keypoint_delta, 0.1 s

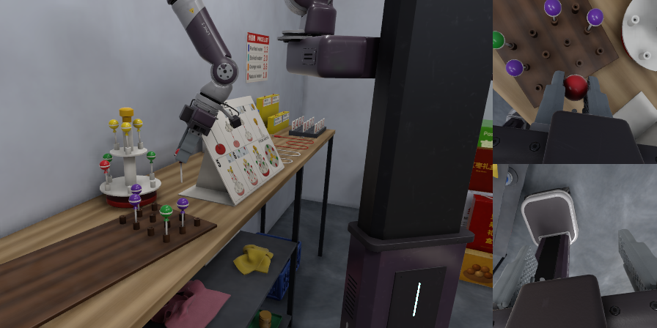R 502 78 1238, 0 100 0, 98 0 22, 94. L -151 231 855, -45 89 -12, -26 0 97, 25. Base. Camera 401, 1 28 96, 100 -3 0

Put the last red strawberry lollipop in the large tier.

R500500500501500500501500500 L484504510506499497487499544 B500500500
